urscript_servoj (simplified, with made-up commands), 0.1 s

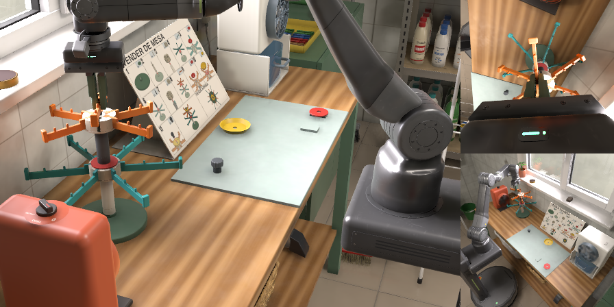R joints -29 47 43 0 90 -84, 657 252 322, 0 -1 -100, 92 39 0, 5. Torso joints 537. Base. Camera 2 1255 859, 31 -82 -49, -94 -35 1
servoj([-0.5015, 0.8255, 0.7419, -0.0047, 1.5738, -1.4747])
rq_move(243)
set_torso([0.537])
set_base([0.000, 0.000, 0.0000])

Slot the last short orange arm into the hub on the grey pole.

servoj([-0.5079, 0.8588, 0.7170, -0.0019, 1.5633, -1.5057])
rq_move(254)
